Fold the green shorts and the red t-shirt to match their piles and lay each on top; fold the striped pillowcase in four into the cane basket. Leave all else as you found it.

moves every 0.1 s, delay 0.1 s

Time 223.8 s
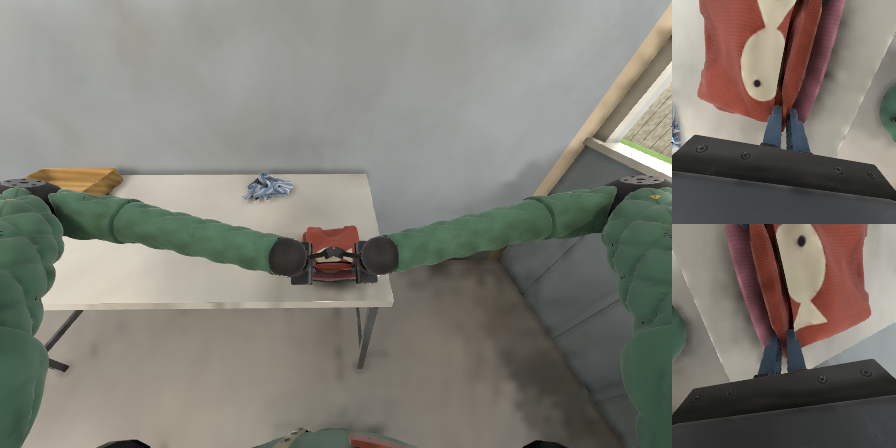C543 R513647357482585550499449586009e644569332 L480646357517585550501550414008e349569335 E500542

hold
R501500498 L500500497
R501499496 L501500496
R501498495498500500500 L502499495
R501498494 L502499495498500500500
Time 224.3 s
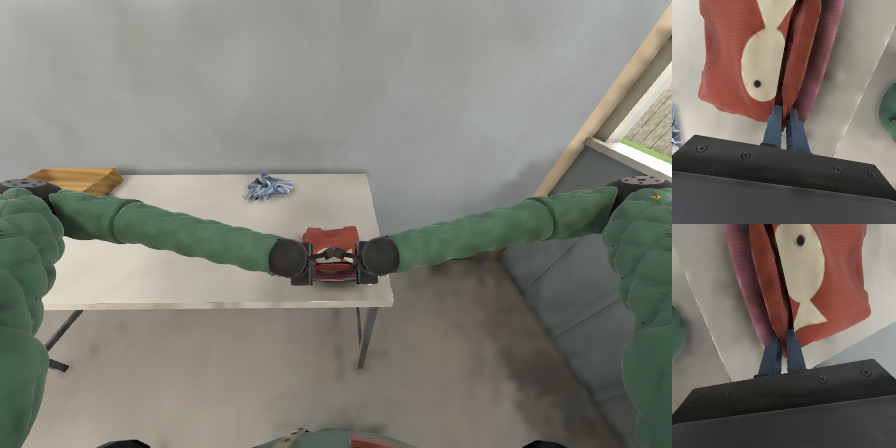C543 R513646356482585549499450586009e645569332 L480646356517585550501550414008e349569335 E500542

R502499495 L501499496
R501499496 L501498497
R501499498499500500500 L501499498
hold
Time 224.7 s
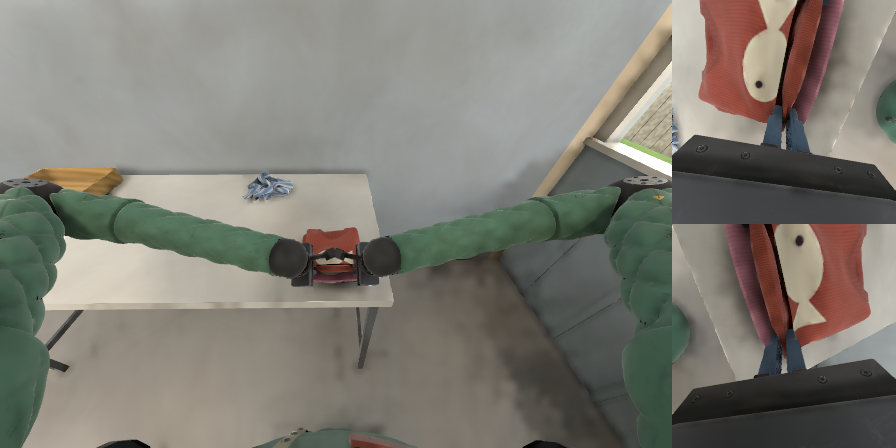C543 R514646355482586548499451587009e645569332 L480646355517586549501549413008e350569335 E500542

hold
R500499499 L500499499
L500499499499500500500
R500499500 L500499500
R500499501499500500509 L500499501499500500510
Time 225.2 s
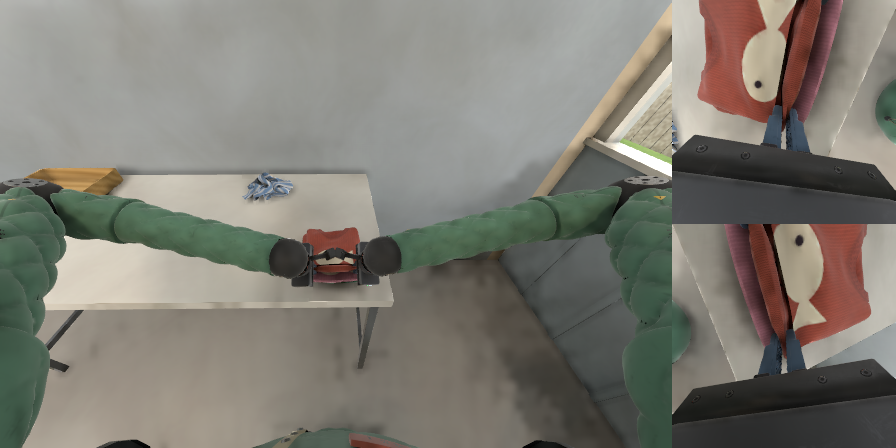C543 R514646355482586548499451587009e645568331 L481646355517586548501549413008e350569335 E500542

R500499501498500500500 L500499501498500500500
R500499501498500500523 L500499501498500500523
R500498500498500500500 L500497501498500500500
R500497498498500499504 L500496499497500500504
